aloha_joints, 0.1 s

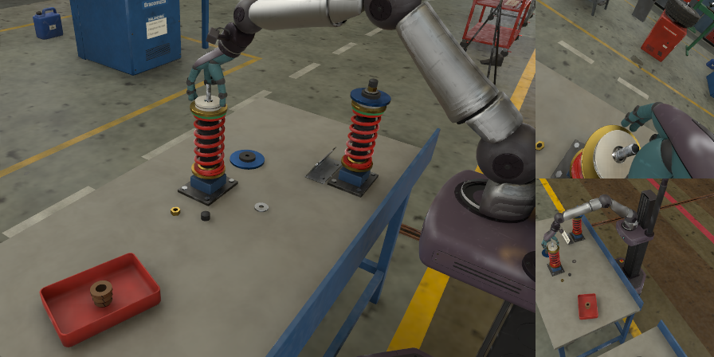R joints -3 51 -12 56 23 44 -12, 758 8 1015, -11 12 -99, 99 0 -11, 80, tips 15 -1 125, 24 94 125, 6 95 125, -10 41 65, -22 39 59. Torso joints 695. Base. Camera 65 869 1502, 42 -72 -55, -84 -54 7
[-0.044, 0.891, -0.205, 0.979, 0.406, 0.772, -0.213, 0.83, 0.015, -0.001, 0.125, 0.024, 0.094, 0.125, 0.006, 0.095, 0.125, -0.010, 0.041, 0.065, -0.022, 0.039, 0.059, 0.695, 0.000, 0.000, 0.000]

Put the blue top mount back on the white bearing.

[-0.041, 0.892, -0.205, 0.971, 0.406, 0.789, -0.210, 0.84, 0.015, -0.001, 0.125, 0.024, 0.094, 0.125, 0.006, 0.095, 0.125, -0.010, 0.041, 0.066, -0.022, 0.039, 0.059, 0.695, 0.000, 0.000, 0.000]
